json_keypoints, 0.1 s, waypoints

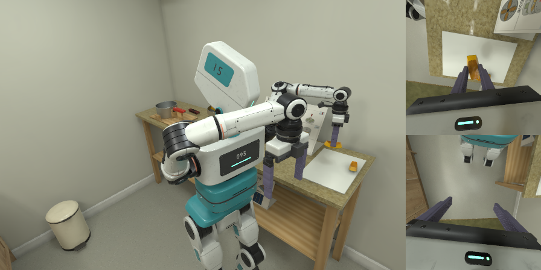R 372 -21 319, 0 0 -100, 0 100 0, 128. L 199 582 170, 1 0 -100, -48 88 0, 31. Base. Camera 733 -503 800, -77 45 -45, 54 84 -9
{"right": {"points": [371.5, -20.7, 438.8, 371.6, -94.7, 318.8, 371.5, 53.3, 318.8]}, "left": {"points": [197.6, 581.6, 290.4, 186.4, 604.0, 170.3, 210.7, 559.1, 170.5]}, "base": [0.0, 0.0, 0.000]}

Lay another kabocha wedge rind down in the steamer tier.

{"right": {"points": [371.4, -20.9, 438.9, 371.5, -94.9, 318.9, 371.5, 53.1, 318.9]}, "left": {"points": [197.7, 581.6, 290.4, 193.9, 590.4, 170.4, 203.4, 572.8, 170.4]}, "base": [-15.4, -0.2, 0.034]}
